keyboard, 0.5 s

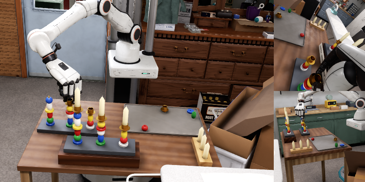R -247 707 1274, 2 100 0, 92 -2 -40, 9, tips 19 44 176, 23 87 178, 10 63 99, -14 59 88, -31 58 79. Camera 874, 4 45 89, 100 -8 0

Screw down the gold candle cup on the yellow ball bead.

> z5 thumb -13 -14 3 index 7 14 3
